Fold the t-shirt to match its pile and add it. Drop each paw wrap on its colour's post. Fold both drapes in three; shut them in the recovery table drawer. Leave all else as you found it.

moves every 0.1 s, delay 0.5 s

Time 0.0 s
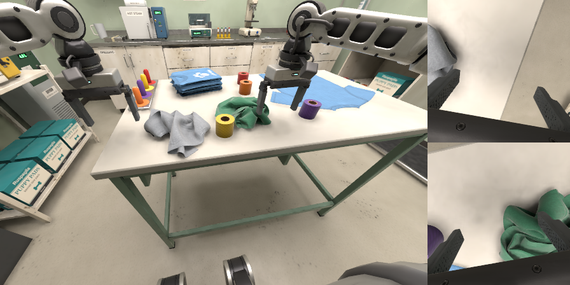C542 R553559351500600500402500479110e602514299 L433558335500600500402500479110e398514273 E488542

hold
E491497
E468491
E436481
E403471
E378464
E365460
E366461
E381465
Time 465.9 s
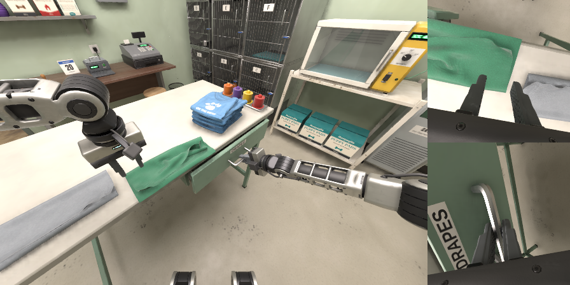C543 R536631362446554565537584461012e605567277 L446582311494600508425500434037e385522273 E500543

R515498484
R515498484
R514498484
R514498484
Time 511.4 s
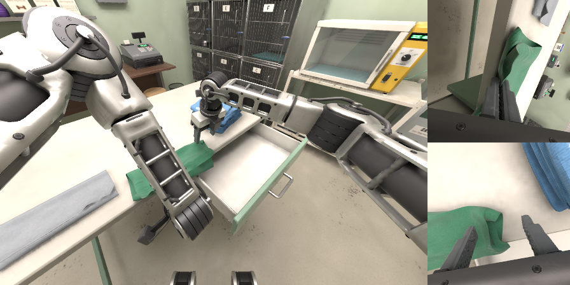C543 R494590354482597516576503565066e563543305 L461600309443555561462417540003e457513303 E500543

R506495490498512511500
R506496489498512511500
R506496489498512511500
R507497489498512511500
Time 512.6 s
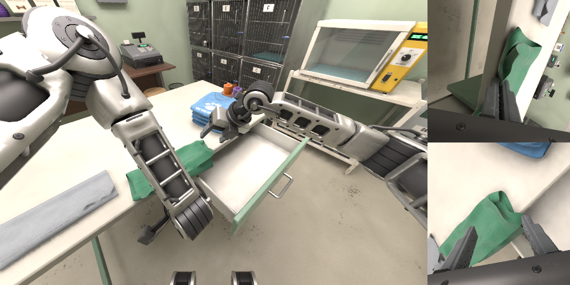C543 R501583343448581529586549518066e591554294 L461600309443555561462417540003e457513303 E500543

R502508491499512511500
R501511492498512511500
R501513492498512511500
R501516491498512511500
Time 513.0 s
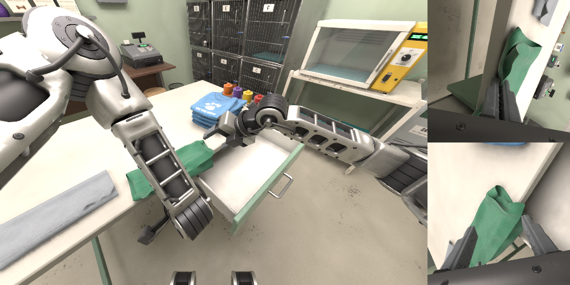C543 R503583338442573537578562501066e598559288 L461600309443555561462417540003e457513303 E500543

R501518490498512511500
R500519490499512511500
R499520490499512511500
R499520491498511510500
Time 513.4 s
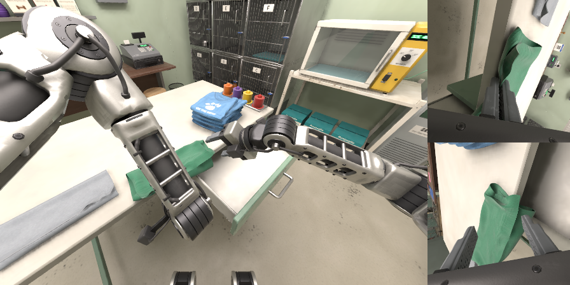C543 R504585334438563546566574486066e602566281 L461600309443555561462417540003e457513303 E500543

R498516493499509508500e489528470
R499512495499506506500e484529468
R501507498499504503500e489519478
R502503500e496506492
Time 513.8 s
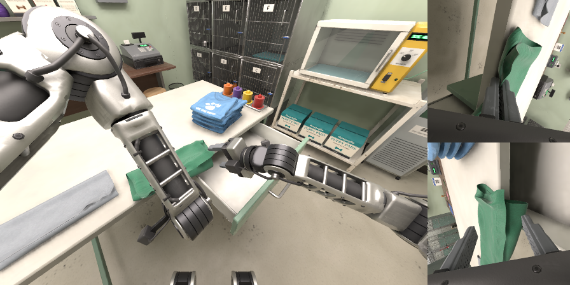C543 R504593330438554556548583473066e603577270 L461600309443555561462417540003e457513303 E500543

hold
hold
R497500503500500500540
R495500507500500499540
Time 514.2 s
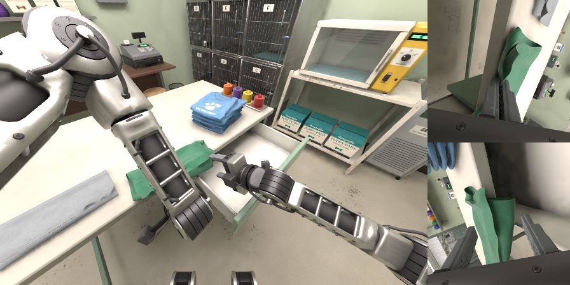C543 R504600327439547564533588466066e598589257 L461600309443555561462417540003e457513304 E500543

R493501510500499499536
R491501512
R491501513499500500500
R490501513
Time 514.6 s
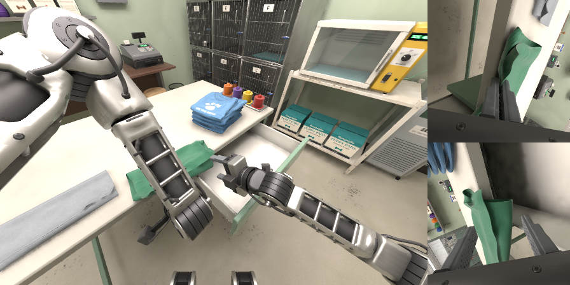C543 R504601327440547564532588465066e597591255 L461600309443555561462417540003e457513304 E500543

R490501512
R490501512500500499500
R491502511
R491504511
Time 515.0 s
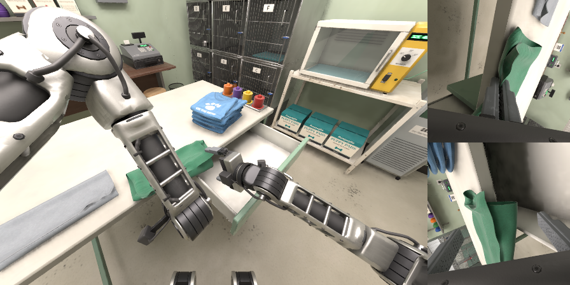C543 R501601331440548564533588466110e594591259 L461600309443555561462417540003e457513304 E500543

R490505511
R490506511
R490508510e491500508
R491509509
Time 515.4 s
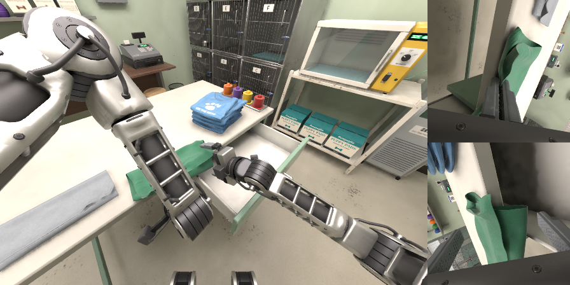C543 R497601336440549564533587465110e589592263 L461600309443555561462417540003e457513304 E500543

R491509510
R491510509
R493509507
R495506505
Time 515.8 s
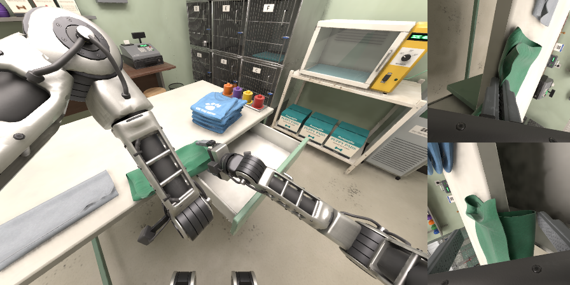C543 R493603341440549564534587465110e584593267 L461600309443555561462417540003e457513303 E500543

hold
hold
R501501500
hold
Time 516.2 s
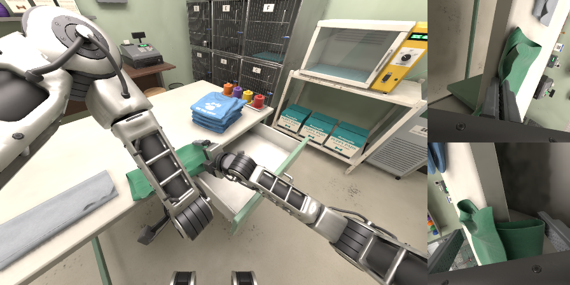C543 R489607345440549564534587465110e580593269 L461600309443555561462417540003e457513303 E500543

hold
hold
R500498501
R499495501
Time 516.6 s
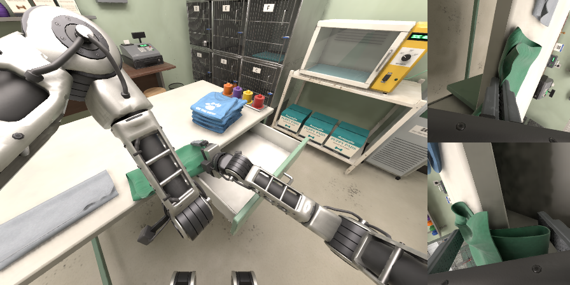C543 R487609346440549564534587465110e578593270 L461600309443555561462417540003e457513303 E500543

R499492500
R500491499
R503492498
R505494496
R506494494
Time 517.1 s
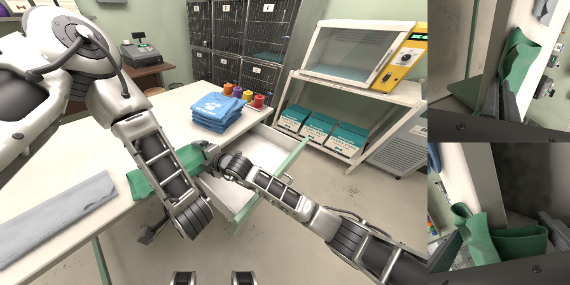C543 R487609347440549564534587465110e578593270 L461600309443555561462417540003e457513303 E500543

R506493494
R505493495
R504493496e507496501
R504492496
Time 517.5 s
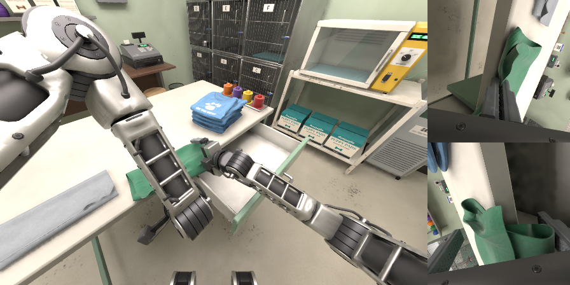C543 R488605346440549564534587465110e578592270 L461600309443555561462417540003e457513303 E500543

R503492497
R502491498
R502490499
R502491499
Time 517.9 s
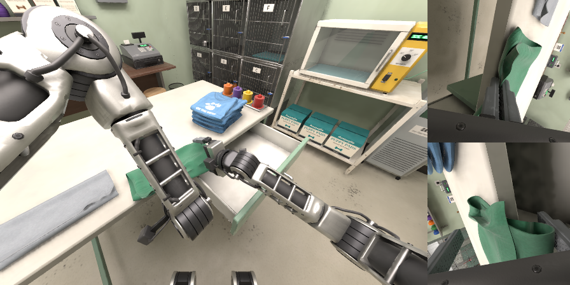C543 R490602344440549564534587465110e581592269 L461600309443555561462417540003e457513303 E500543

R501491499
R500492499
R500495500
hold
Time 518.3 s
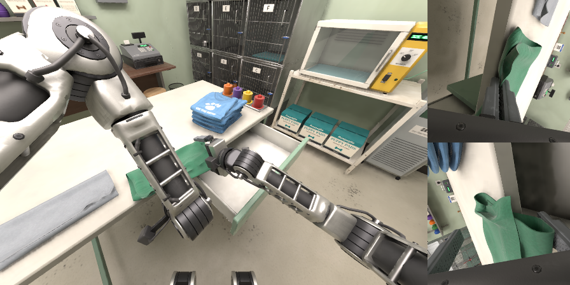C543 R492599342440549564534587465110e583591270 L461600309443555561462417540003e457513304 E500543

R499499500
hold
hold
hold
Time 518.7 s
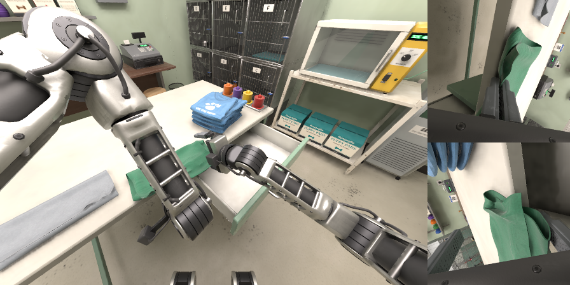C543 R492595342440549564534587465110e584590271 L461600309443555561462417540003e457513304 E500543

R501501500500500500492
R501503499
R502505498
R503507498500500500492
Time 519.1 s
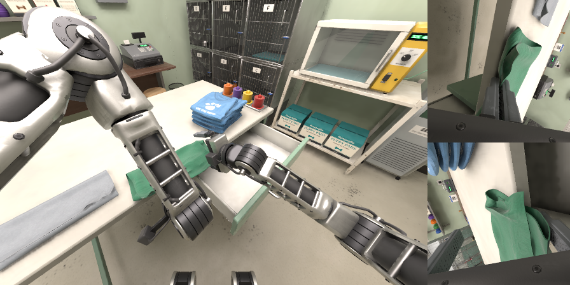C543 R492594342440549564534587465110e583590271 L461600309443555561462417540003e457513303 E500543

R503507497
R502507497500500500492
R502506498
R502506498500500500492
R502505498
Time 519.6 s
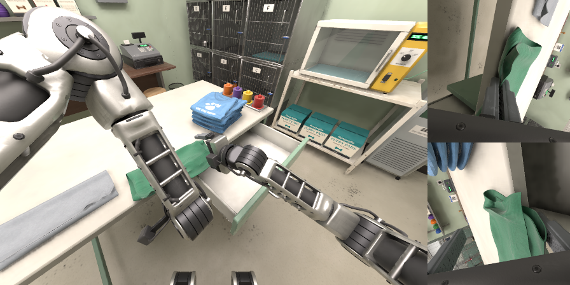C543 R492595341440549564534587465102e584590270 L461600309443555561462417540003e457513303 E500543

R502504498500500500492
R501503499
R500501500499500500492
R500501500
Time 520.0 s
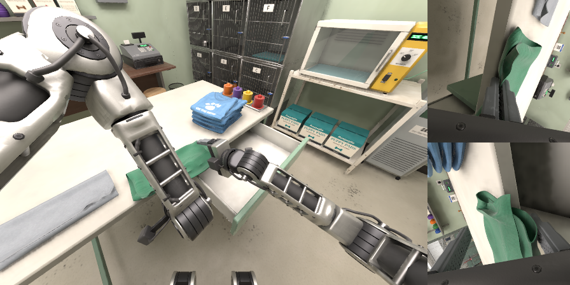C543 R493598340440549564533587465086e585591268 L461600309443555561462417540003e457513304 E500543

R500500500500500500492
hold
R500500500500500500492
hold
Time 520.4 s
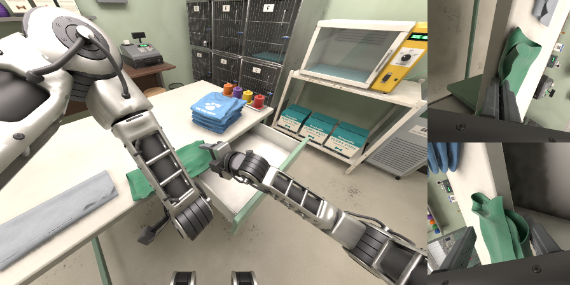C543 R494600339440548564533587465070e586592266 L461600309443555561462417540003e457513304 E500543

R500500500500500500492
hold
R500500500500500500492
hold
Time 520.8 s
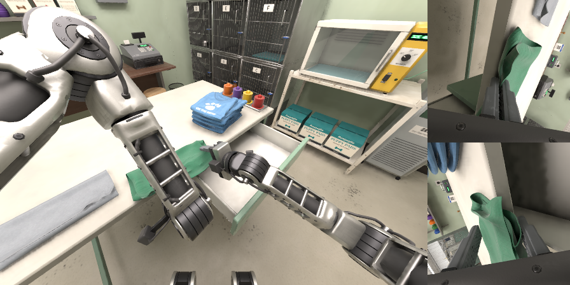C543 R494600339440549564533587464054e586592266 L461600309443555561462417540003e457513304 E500543

R500500500500500500492
hold
R500500501500500500492
hold
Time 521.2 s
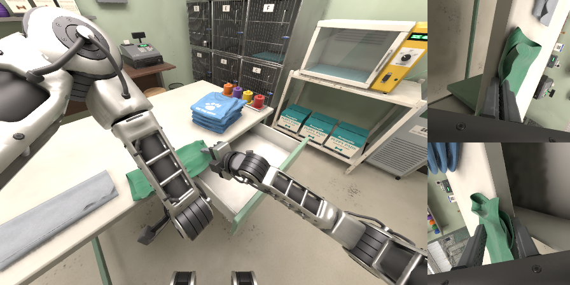C543 R494600339440549564533587464038e586592266 L461600309443555561462417540003e457513303 E500543

R500500500500500500494
hold
R500500500500500500497
hold
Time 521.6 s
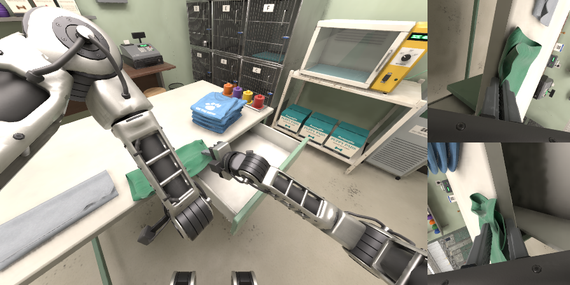C543 R494600339440549564533587464022e586592266 L461600309443555561462417540003e457513303 E500543

hold
hold
R500502500
hold
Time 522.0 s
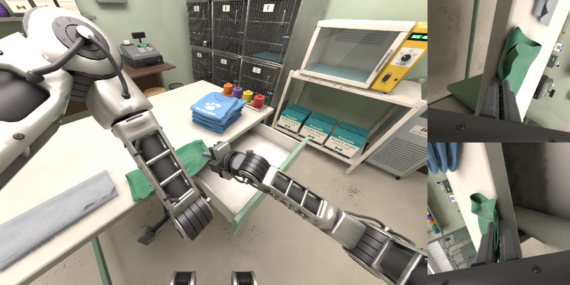C543 R494600339440549564533587464006e586592266 L461600309443555561462417540003e457513304 E500543

hold
R500495501498501497500e499495509 L499494500498500498500
R499487501496501495500 L499486501497501496500
R498477501495502494500 L499478501497502495500e479471493
R498471501495502493500 L499472501496502494500e473466488
R499469501494502492500 L500469500495502493500e466466485
R500469501492502491500 L500469500494502493500e463468482
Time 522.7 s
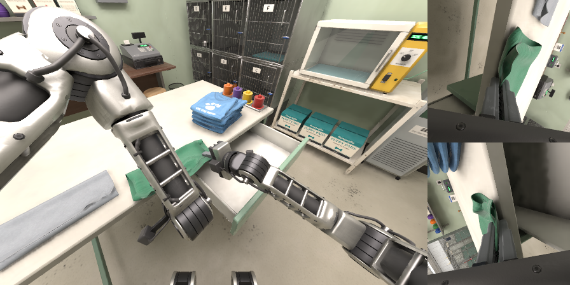C543 R494600339440549564533587465004e586592266 L461600309443556561462417541003e457513304 E500543

R503467501491501491500 L503467499493501492500
R506466500491500491500 L506466499492500492500
R507470499491500491500 L508470498492500492500
R509477499492500492500 L510477498492500493500
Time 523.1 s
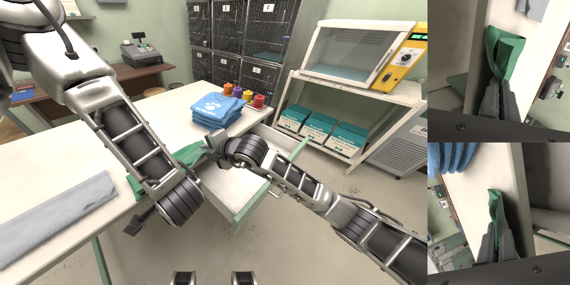C543 R494589340447559561541581457004e582587275 L461589309450564558456423547003e448502300 E500543

R513487500493500494500 L514487500494499495500
R518495502495500495500 L518496502496499497500
R524499505497500497500 L525500504497500498500
R530500508497500498500 L531501507498500498500
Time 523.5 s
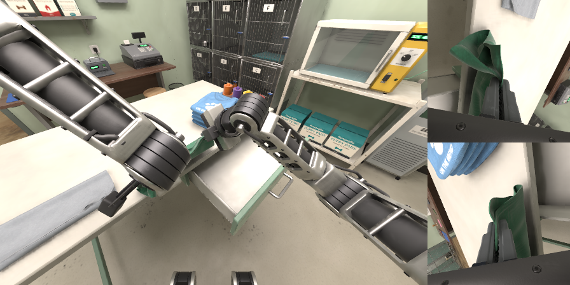C543 R495575340457573553550569447004e576577288 L463575308459575551448434555003e431489291 E500543

R534501511497500498500 L535501510499500498500e529502509
R536501514498500497500 L537500513499500498500e530502507
R535500516498500497500 L535500516498501498500
R531500519498500498500 L531501518498501498500
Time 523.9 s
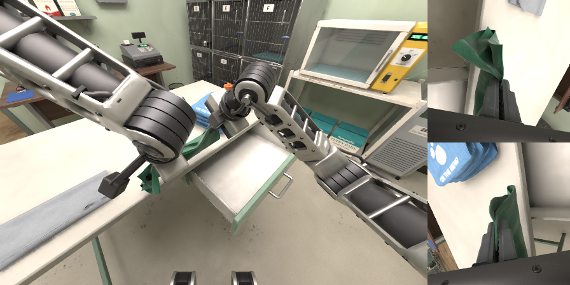C543 R502570340464581546556559441004e574570294 L469570308464582545444443560003e427487288 E500543

R527501522 L527501522
R525502524499501499500 L525501524500500499500
R526503526 L526503526
R527505528 L527505528
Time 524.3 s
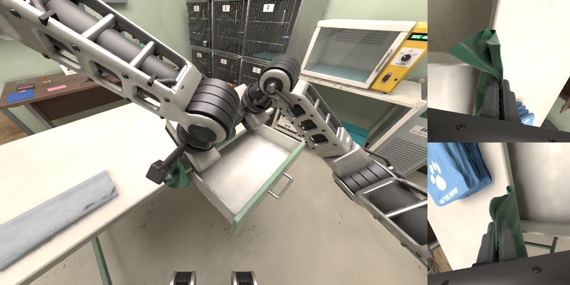C543 R517570345466584543558554439004e583568292 L485570313466584542442446561003e439488292 E500543

R527508528501500500500 L527507529
R527509528 L526508528
R524511526 L524509526e525515503
R521512523 L521510523e523514501
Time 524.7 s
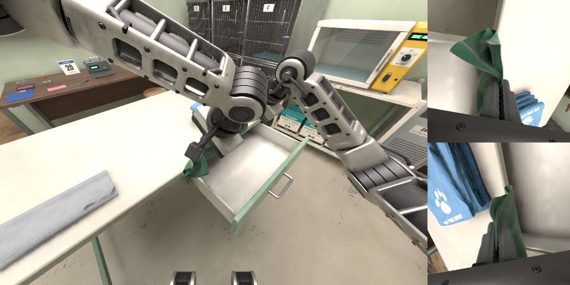C543 R529571355468585541558552437004e588565291 L497570323468585541442448562003e448492295 E500543

R516513517 L516512518
R511514512 L511513513
R505516508 L506514508
R501519505 L502517505
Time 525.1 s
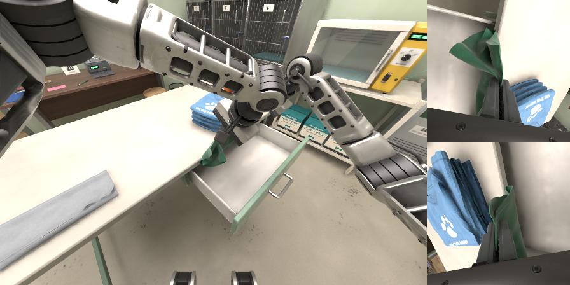C543 R541574367468585542558552438004e591563291 L509574335467585541442448562003e459500298 E500543

R499523504 L499522504
R499526504 L498526503e499521507
R498531504 L498530504e497527508
R498534505 L498533505e498533508
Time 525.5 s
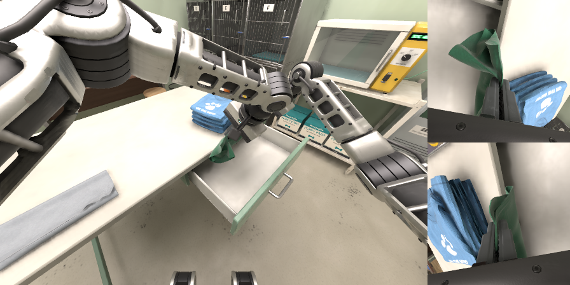C543 R547580374468585542558552438004e591562291 L515579342468585541442448562003e468506299 E500543

R497537504 L497537504
R496537504 L496537504e499531504
R497531503 L497530503e498528503
R498522503 L498521502
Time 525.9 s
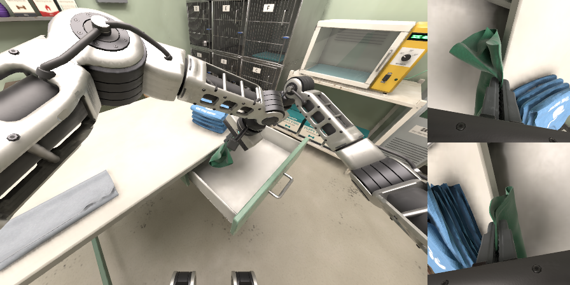C543 R547591376468585542558552438004e590566290 L515589344468585541442448562003e469513301 E500543

R499510501 L499511501
hold
R500500500
hold
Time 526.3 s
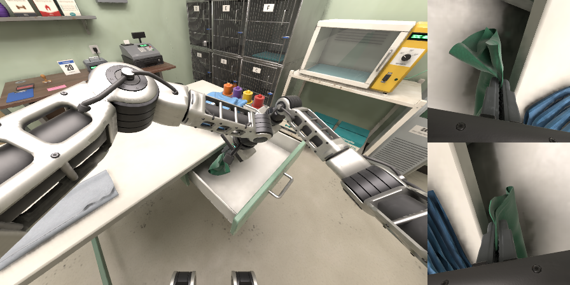C543 R545606378468585542558552438004e587571288 L513604346468585541442448562003e468527303 E500543

hold
hold
hold
hold
R501503500 L500504500
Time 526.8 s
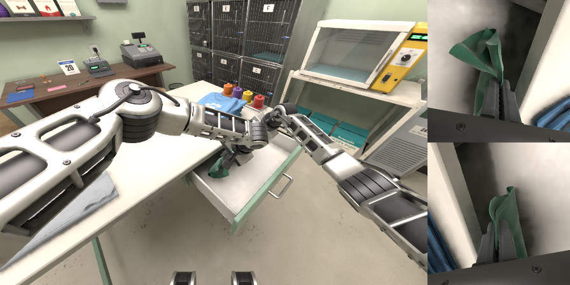C543 R545611378468585542558552438004e586573287 L513609346468585542442448562003e468532304 E500543

R501508500 L500508500
R500513500 L501511499499500499500
R500515499 L502513499
R501515499 L502515498e500516499
R501514499 L502515497499500499500e498516499
R501513499499500499500 L502514497e501514499
R502512497 L503512497499500498500e501509499
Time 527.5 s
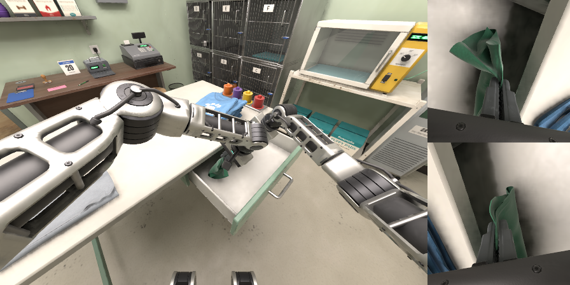C543 R545612378468585542558553438004e586573287 L513611346468585541442448562003e468534303 E500543

R504511495499500499500 L506512495498500498500
R506510494499500499500 L506512493498500498500
R507510494498500499500 L508512491498500498500
R508510493498500499500 L508512491498500498500
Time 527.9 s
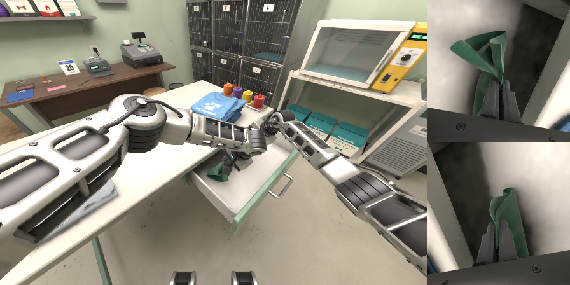C543 R545619378468585542558552438004e585575286 L514617345469586540441449563003e468539303 E500543

R508510492499500498500 L508511492498500498500
R507510492499500498500 L508511492497500498500
R506510493 L508512492497500497500
R507511493498500499500 L508512492497501497500
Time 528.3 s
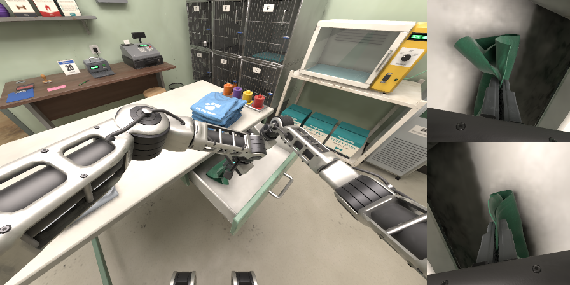C543 R547623376469586540559551437004e585576285 L516622343471588538440452564003e469543302 E500543

R507510493498500499500 L507512492498500497500
R507510493498500498500 L508511492498500497500e502514497
R507511493 L508512492497500498500
R507511493499500499500 L506511493497500498500
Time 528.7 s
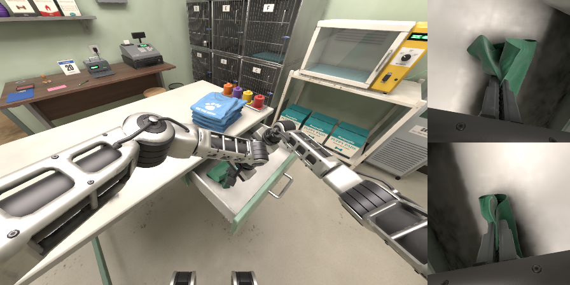C543 R550628373471588539560548436004e587578283 L519627339473590535438456565003e472547301 E500543

R505508494499500499500 L506508494498500497500
R504507495 L504506495498500498500
R503507497 L502506497
R502506498498500499500
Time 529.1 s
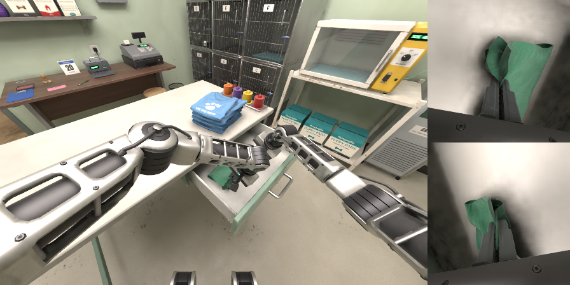C543 R553632370473589537561545435004e589579281 L523632336477592532437461567003e472551299 E500543

hold
hold
R502504498498500498500 L501503498498500499500
R502501498497500497500 L501501498497500498500
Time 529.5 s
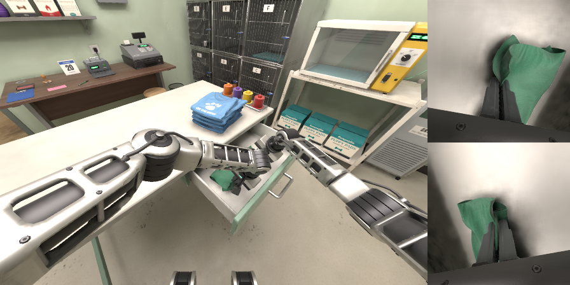C543 R555635368473589537561545435004e590580279 L525635334480593529436465568003e473554299 E500543

R502497498496500497500 L500498499497500498500
R501494499496500497500 L499495500497500498500
R501492499497500497500 L499494500498500498500
R501493498497500497500 L500495500498500498500
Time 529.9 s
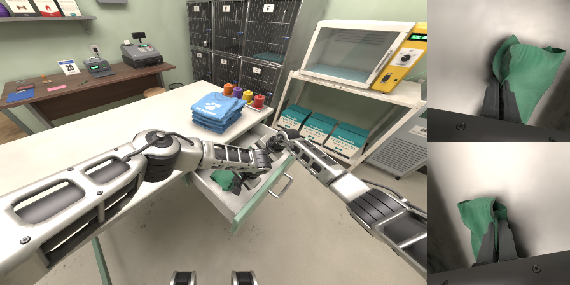C543 R555635368473589536561545435004e590580279 L525635334480593529436465568003e474554299 E500543

R502496498496500496500 L500497500498500498500
R502498498496500496500 L500498500498500498500
R504500497495500496500 L500499500498500498500
R505500496495500496500 L501500499498500498500
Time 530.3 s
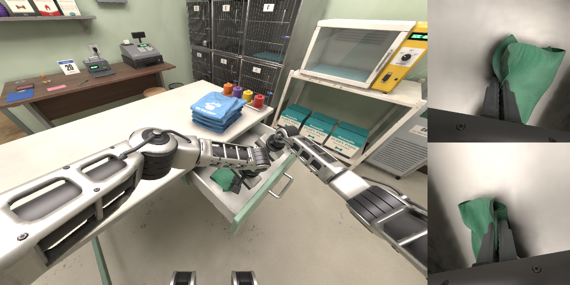C543 R556633367477592532563540433004e590578280 L525634333482595526435469569003e472553299 E500543

R506500495495500495500 L502501498498500498500
R506502494495500495500 L502502498498500498500
R505503495496500496500 L502501498498500499500
R504502497 L501501499499500499500
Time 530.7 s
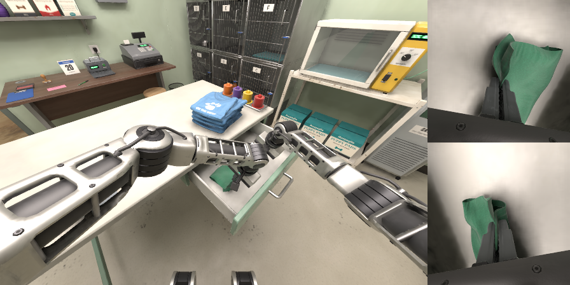C543 R556631366482594527565533431004e589576282 L525632333485596523434473570003e470552300 E500543

R502501498499500499500
hold
hold
hold
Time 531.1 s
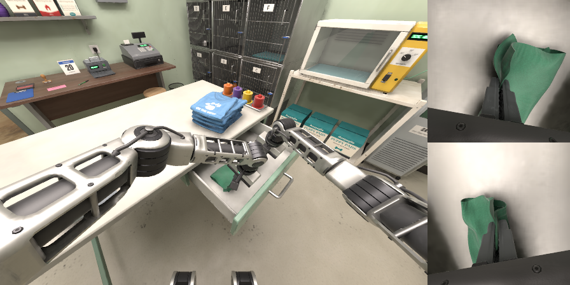C543 R559631364488597520567523429004e588575284 L526632332488597520433477571003e469553300 E500543

R500496500500500500515 L500496499499500500515
R500491499 L500491499
R501487498499500499500 L502486499499500499500
R503485496 L503484498
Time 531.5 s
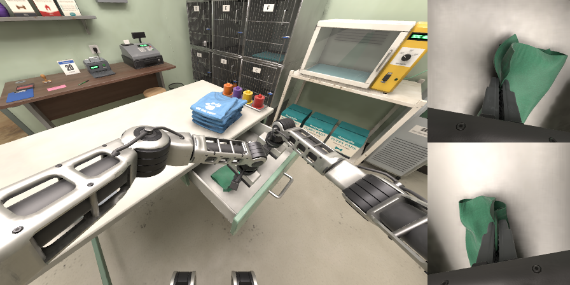C543 R560632363490598518567520428004e588575285 L526632332489597520433478571003e468553300 E500543

R504484495499500499500 L503484496
R505485494 L505485494
R507486492 L507486493
R511488490 L509487491
R511488489 L509487491
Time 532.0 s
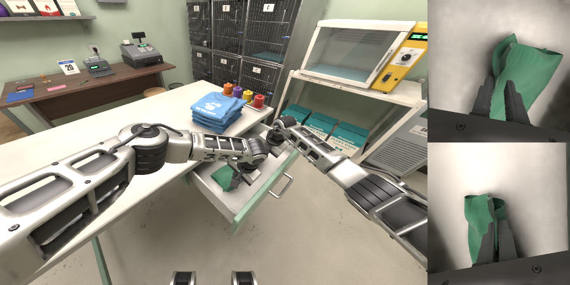C543 R560629362491598518567519428004e589574285 L526629332489598519433479571018e467551301 E500543

R508488490 L508487492
R505487494 L504487495e502490501
R502486497501500501500e503499498 L501486497
R499485499501500502500 L499485499501500501500
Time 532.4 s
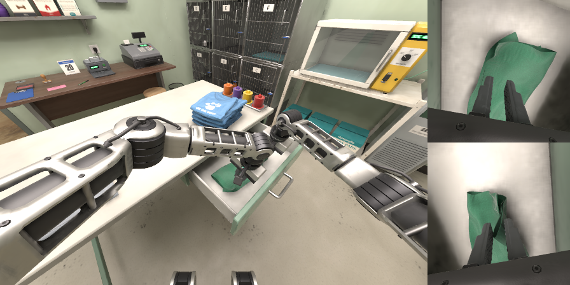C543 R562622360492598517567518428019e593572283 L529622329489598518433479571018e467548302 E500543

R498486499501500502500 L499485499
R498484499502500502500 L498484499502500502500
R497484499502500502500 L497484499
R496484500502500501500 L496484499501500502500
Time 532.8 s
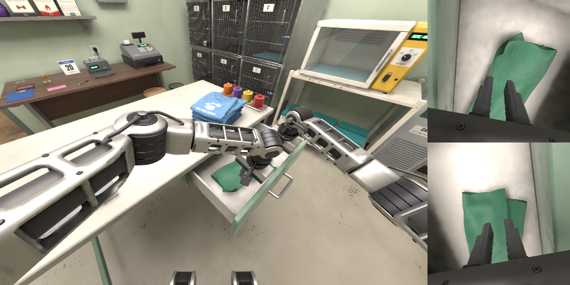C543 R566617356492598517567518428019e598571280 L532617326489598518433479571018e469545302 E500543

R495483500502500501500 L495483499501500502500
R494482500502500502500 L495483499502500501500
R493482500502500502500 L495482499502500501500
R491482502502500502500 L493482500502500502500
